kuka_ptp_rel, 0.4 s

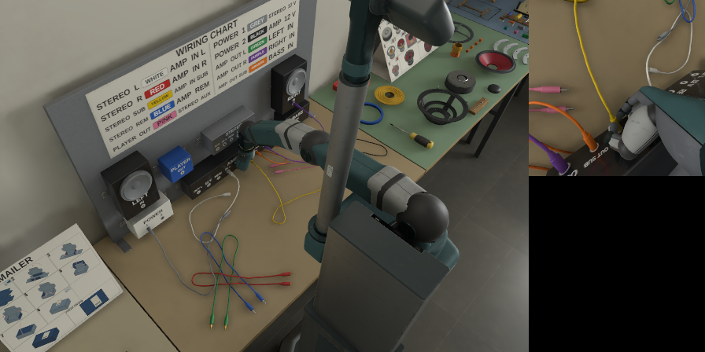R joints -85 91 34 39 -114, 158 706 46, 59 40 -70, -74 -9 -67, 0, tips 21 35 106, 19 56 109, 6 45 62. Torso joints 803. Base. Camera -596 -162 1326, 44 46 -77, 72 -70 0

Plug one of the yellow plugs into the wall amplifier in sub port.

PTP_REL {A1 0.03, A2 -3.95, A3 8.16, A4 -4.33, A5 -0.03}
GRIP(0.6)
SET_thumb({thumb_x -0.4, thumb_y -5.0, thumb_z 4.9})
SET_index({index_x -1.8, index_y 4.4, index_z 4.5})
